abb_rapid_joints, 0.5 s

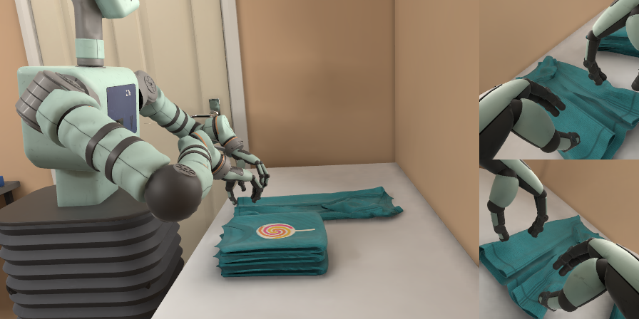R joints 59 37 -74 128 45 -91 119, 379 23 59, 0 30 -96, 97 25 7, 36, tips 13 15 104, 18 64 105, 3 64 105. L joints 27 51 -40 135 50 -80 83, 395 114 61, 1 -28 -96, -96 25 -8, 36, tips 13 -15 104, 18 -63 105, 3 -64 105. Torso joints 236. Base. Camera 479 -936 391, -10 97 -23, 99 8 -9
T_ROB_R: MoveAbsJ [58.5,36.9,-73.5,127.5,44.7,-91.1,119.0], vmax, fine, tool0;
T_ROB_R: g_MoveTo 36.1;
T_ROB_R: Set_thumb [12.8,15.0,104.5];
T_ROB_R: Set_index [17.8,63.9,105.1];
T_ROB_R: Set_middle [3.3,63.6,105.1];
T_ROB_L: MoveAbsJ [27.3,51.5,-40.5,135.0,49.6,-79.5,82.9], vmax, fine, tool0;
T_ROB_L: g_MoveTo 36.1;
T_ROB_L: Set_thumb [12.8,-14.8,104.3];
T_ROB_L: Set_index [17.6,-63.4,105.3];
T_ROB_L: Set_middle [3.5,-63.7,105.3];
Set_torso [236.1];
Set_base [0.0,0.0,0.0];

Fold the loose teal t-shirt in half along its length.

T_ROB_R: MoveAbsJ [57.8,36.1,-74.1,126.3,43.0,-90.1,118.5], vmax, fine, tool0;
T_ROB_R: g_MoveTo 35.9;
T_ROB_R: Set_thumb [12.9,14.4,104.7];
T_ROB_R: Set_index [17.8,64.1,105.1];
T_ROB_R: Set_middle [3.3,63.3,105.2];
T_ROB_L: MoveAbsJ [24.7,49.7,-41.3,136.0,46.2,-81.7,86.3], vmax, fine, tool0;
T_ROB_L: g_MoveTo 35.7;
T_ROB_L: Set_thumb [13.0,-14.7,104.3];
T_ROB_L: Set_index [17.4,-63.2,105.3];
T_ROB_L: Set_middle [3.4,-63.7,105.3];
Set_base [0.0,0.2,0.0];
